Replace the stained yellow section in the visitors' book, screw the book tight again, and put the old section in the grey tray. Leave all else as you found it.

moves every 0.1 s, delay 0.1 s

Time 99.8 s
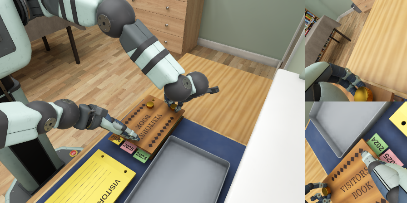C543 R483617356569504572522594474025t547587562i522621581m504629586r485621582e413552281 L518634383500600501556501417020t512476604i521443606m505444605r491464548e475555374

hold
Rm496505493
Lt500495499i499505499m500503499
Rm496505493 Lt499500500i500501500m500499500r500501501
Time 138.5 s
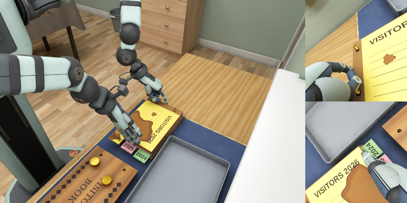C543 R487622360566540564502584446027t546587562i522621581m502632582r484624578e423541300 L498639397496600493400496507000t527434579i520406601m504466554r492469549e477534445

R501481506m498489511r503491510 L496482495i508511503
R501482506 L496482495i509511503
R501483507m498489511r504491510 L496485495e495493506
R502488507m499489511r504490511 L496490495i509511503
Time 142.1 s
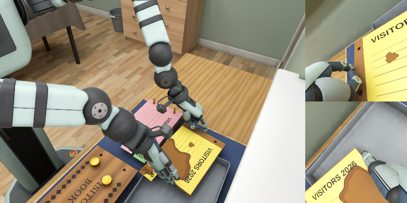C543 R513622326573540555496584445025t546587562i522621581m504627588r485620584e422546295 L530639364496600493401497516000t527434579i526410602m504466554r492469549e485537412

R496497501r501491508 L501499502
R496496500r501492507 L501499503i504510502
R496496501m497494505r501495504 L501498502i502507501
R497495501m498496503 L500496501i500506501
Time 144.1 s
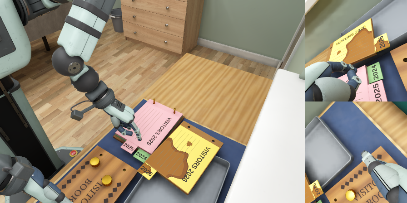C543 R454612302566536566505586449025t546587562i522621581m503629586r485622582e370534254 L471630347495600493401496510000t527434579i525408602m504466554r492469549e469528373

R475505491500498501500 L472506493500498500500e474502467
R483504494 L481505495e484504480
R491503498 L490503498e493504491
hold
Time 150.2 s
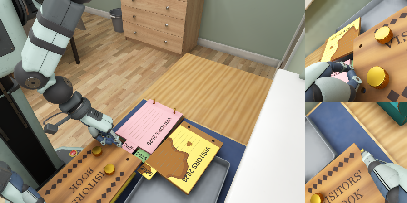C543 R452615304565540564502584446026t546587562i522621581m504629585r485622581e375533256 L466631343496600494400496504000t527434579i524408602m504466554r492469549e464527366

R551496528505501497500r500488511 L544499510498506500500e531497542
R552496528504501496500 L545498510498507500500e529498547
R552495528504501496500 L546498510
R552495529505501496500m500485513r500487512 L546497509498506500500
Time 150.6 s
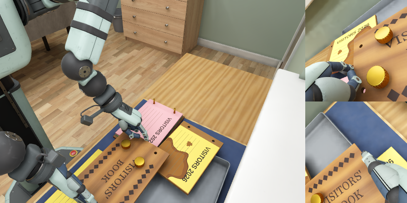C543 R472615311567541562500584445026t546587562i522621581m503629585r485622581e394533265 L487632350496600494400496507000t527434579i524408602m504466554r492469549e476526385

R552495529505501496500 L546497509498507500500
R552495528505502496500 L545497509498507500500
R553495529 L545498509499507500500
R552496528505501496500m501485513 L545498508499507500500
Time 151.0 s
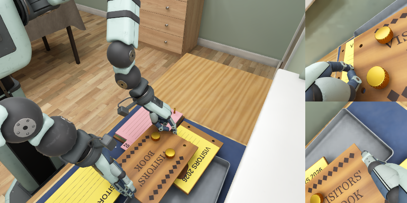C543 R492615318569541559498584445025t546587562i522621581m503629585r485622581e409535277 L509632357495600494401496511000t527434579i524408602m504466554r492469549e481526401

R552495528505501496500 L545498507498507500500i510512503
R547498527505501496500m501485514 L539501506
R539503524m500485514 L531506503498506500500
R527508519505500496500 L518509499i510513503
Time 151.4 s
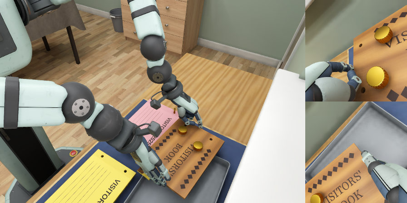C543 R510617324571541557496584445025t546587562i522621581m504629585r485622582e420541292 L528633363495600494401496513000t527434579i525407602m504466554r492469549e483530408

R515509514r501487512 L506510495i509513503
R507506512m500485513 L497508492499505500500
R504502510 L493504490i509513502
hold
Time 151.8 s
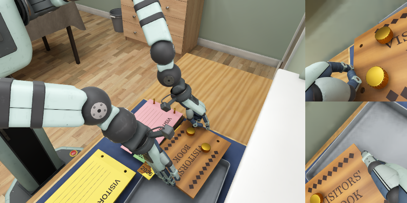C543 R513621325572541556495584446025t546587562i522621581m504628586r485621582e422545296 L532637364495600494401496514000t527434579i524407602m504466554r492469549e484534408

R504497511r500488511 L493500491
R504497512m500486512
Li509513503
Rm500487512 L492499491
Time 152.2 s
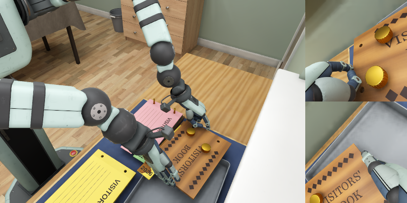C543 R513621325572541556495584445025t546587562i522621581m504628586r485621582e422545296 L532638364496600494401497514000t527434579i525406601m504466554r492469549e484534408

Rr500489510 Li509514503
R503496510 L493499492
R501496508 L495499494
R499496505 L497499497i508515503
R497496503 L499498499
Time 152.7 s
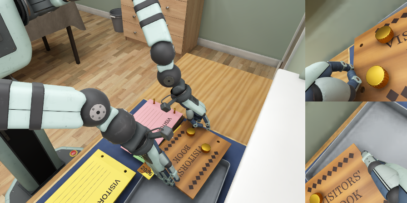C543 R512621325572540557496584446025t546587562i522621581m504627587r485620584e421545294 L532638365496600494401496514000t527434579i526409602m504466554r492469549e484534408

R496496501m500488510 L500498501
R496496500m499489509 L501497502i506511502
R497495499503499497500 L501497501
R497495499m500491507 L500496500i503506501
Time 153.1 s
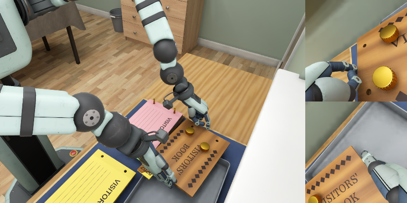C543 R511620324572538558497585447022t546587562i522621581m503621593r485614589e420545291 L534637367495600493401496516000t527434579i530418604m504466554r492469549e484534410

R498493500m500493505r500496503 L499493500i501504501
R498488500m500496504r500498502 L498488499i501500500
R492483498m500497502r500499501 L490484496i500501500
R481482494501499499500m500499501r501501499 L478482492i500497500
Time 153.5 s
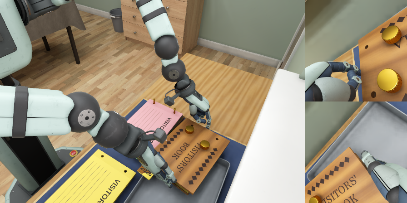C543 R509616323572537559499586448020t547587562i522621581m503618596r485612591e418542289 L533633366494600493402496517000t527434579i531419605m504466554r492469549e483531411

R470485488500498499500m500505496r500506495 L465485489500499499500i498492498e496487499
R460491484m500508493r500508493 L455491485i496491498
R455496483501498500500m500507493r500507493 L449497484500498500500i496493498
R454499482501497500500m500506494 L447499483i496496499
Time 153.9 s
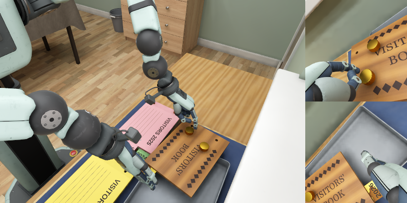C543 R494612318571536561500586449023t547587562i522621581m503625590r485620584e408535276 L516630360495600492401496515000t527434579i527410603m504466554r492469549e482526408

R454500482500497500500m500504496 L447499483500498500500
R453500483500497500500 L447499483501498500500
R452500483 L446499483501498501500
R452499482500498500500e460501475 L445499483500498501500
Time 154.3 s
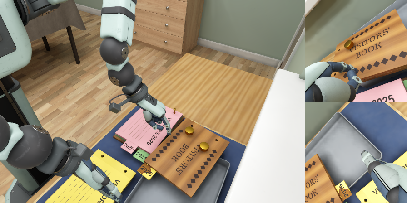C543 R474612310569536563502586449025t546587562i522621581m503629586r485621582e392533264 L493629353495600493401496513000t527434579i525408602m504466554r492469549e478523393

R454499482500497500500 L446500483500498500500
R455501483500497500500 L448501484500497500500
R459503485500498500500 L453502485e477509457
R464504488500498500500 L459504488500498500500
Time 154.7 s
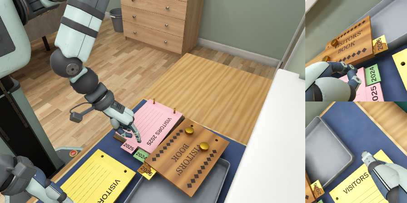C543 R455612303567535566504586449025t546587562i522621581m503629586r485621582e374534255 L471630345496600493401496510000t527434579i525408602m504466554r492469549e468525373

R472504491 L468505491
R480504494500499501500 L477505494
R489502497 L487503497500499501500
R496501500
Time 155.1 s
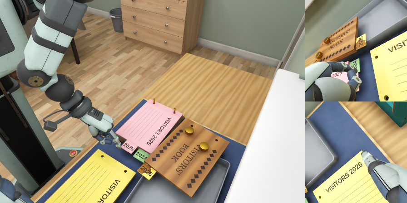C543 R446614299565536567505586449025t546587562i522621581m503629586r485621582e364535253 L461632341496600493400496508000t527434579i525408602m504466554r492469549e461528363

hold
L500499502
L499499501
R499503501 L499503500
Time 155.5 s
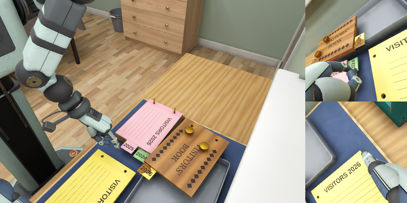C543 R446614299565536567504586449025t546587562i522621581m503629586r485621582e364535253 L461632341495600493400496508000t527434579i525408602m504466554r492469549e461528363

R498509501 L499510500
R498517501 L499517500500499500500
R499523501 L499522499499498500500
R499523502 L499521499
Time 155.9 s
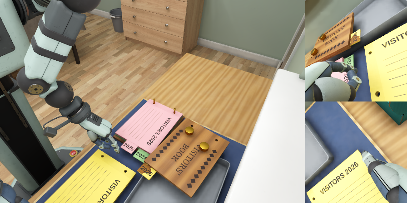C543 R445621299565536567504586449025t546587562i522621581m503629586r485621582e366539252 L460638341495600493400496507000t527434579i525408602m504466554r492469549e461534360

R499518502 L499517500
R499510502 L499510501
R500504503 L498505501
R502501505 L497501498
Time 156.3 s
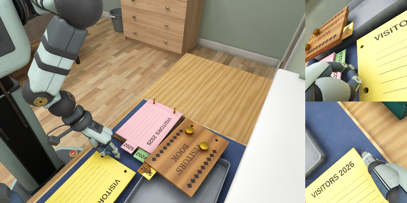C543 R445627300565536567504586449025t546587562i522621581m503629586r485621582e368543252 L460644340495600492400496506000t527434579i525408602m504466554r492469549e460539358

R504500507 L497500496
R505499508 L496500495
R504499508m500500499 L495499495
R503499507500499499500 L496499496500500500500
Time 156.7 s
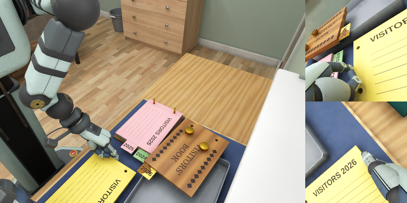C543 R446627302565537566504586449026t546587562i522621581m504631583r486623580e371543253 L459644338496600493400496506000t527434579i522406601m504466554r492469549e459540357

R502499506m500498502 L497499497
R502499505m500497504r499497504
Rm500496505 Li503503501
Rr499496505 Li503504501
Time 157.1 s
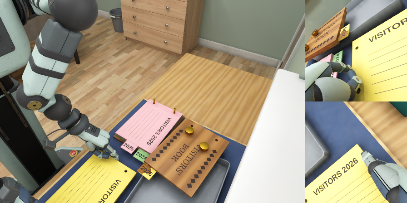C543 R447627302565537566504585448027t546587562i522621581m504632582r486625578e372542253 L459644338496600493400496505000t527434579i521405601m504466554r492469549e458540357

Rm500497504
Rm500497504r499496505 Li504505502
Rm500496505r499495505
R502498505m500495506r499495506 L497500498i504506502
R502498506m500495507r499494507 Li505506502
R503498507m500494507r499493507 L496499497i505507502
Rm500493508r499492508
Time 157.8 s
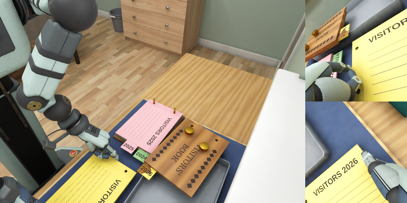C543 R447627302565538566504585447027t546587562i522621581m504632582r485624578e372542253 L459644338496600493400496505000t527434579i521406601m504466554r492469549e458540356

R503498507m500492509r499492509 L495499497
R502495508r499493507 L495497497i506508503
R501491508r499493508 L495493498i507508503
R500488508m500491509r499492509 L495490498i508509503
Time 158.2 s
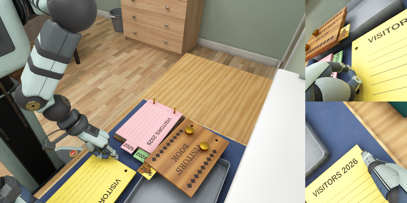C543 R447627303565539566503585447027t546587562i522621581m503632582r485624578e372541254 L458643338496600493400496504000t527434579i520405601m504466554r492469549e458539356

R500487508m500491510r499490511 L494489499i508509503
R500485508r500491510 L493487499i508510503
R501482509m501490510r500490510e495496500 L494484499i509510503
R501480509m501490510r500490511e494496500 L495483498i509510503
